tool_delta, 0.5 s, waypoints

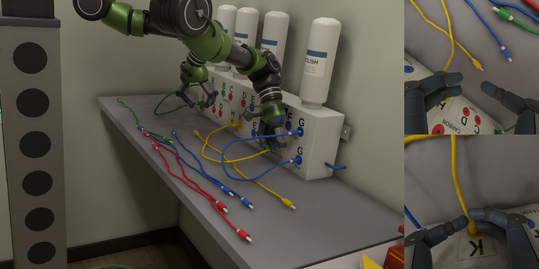R 229 399 1025, 11 99 4, -32 -1 95, 3, tips 0 -13 128, 12 3 131, -12 12 131. L 17 342 1205, 19 98 0, -87 17 46, 26, tips 0 22 130, 12 -21 130, -12 -21 130. Base. Camera 436, 3 34 94, 100 -9 0

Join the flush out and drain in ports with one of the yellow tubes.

R489503499500499495497t500512493i500491494m500490494 L499500500500500500501t500501500i500500500m500500501
